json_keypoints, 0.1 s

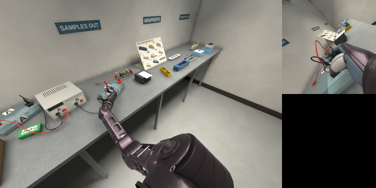R 639 -350 110, 97 -24 -1, -24 -97 1, 22, tips 12 22 104, 20 57 106, 5 57 105, -8 33 55, -18 33 50. Base. Head -50 40. Camera 106 -67 543, 49 -58 -65, -77 -64 0
{"arm": {"points": [522.3, -320.5, 110.8, 643.8, -329.0, 109.9, 633.5, -370.2, 110.3], "thumb": [12.4, 21.9, 104.4], "index": [19.5, 56.8, 105.5], "middle": [4.9, 57.1, 105.1], "ring": [-8.3, 33.5, 55.2], "little": [-18.3, 33.0, 50.0]}, "base": [0.0, 0.0, 0.000], "head": [-0.876, 0.705]}

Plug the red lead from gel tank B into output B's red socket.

{"arm": {"points": [481.5, -310.5, 117.8, 603.1, -319.1, 117.1, 592.8, -360.2, 117.5], "thumb": [12.3, 22.0, 104.4], "index": [19.5, 56.8, 105.6], "middle": [5.4, 57.9, 105.3], "ring": [-8.3, 33.5, 55.3], "little": [-18.1, 33.0, 50.1]}, "base": [0.1, 0.1, 0.000]}
